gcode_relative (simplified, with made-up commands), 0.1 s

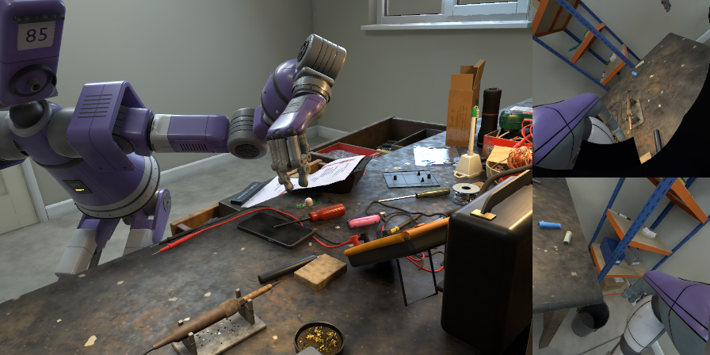R 521 16 104, 0 0 -100, 100 0 0, 96, tips 15 -12 123, 21 106 124, 4 106 125, -13 107 122. L 374 639 149, 26 13 -96, -84 52 -16, 11, tips 15 -28 125, 15 -64 126, 6 -44 74, -10 -40 66. Camera 1017 722 421, -91 -19 -37, -16 98 -9

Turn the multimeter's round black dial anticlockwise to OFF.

T2 G91 G1 X-2.4 Y17.7 Z-2.7 A2.5 B-2.4 C-1.0 S11.3
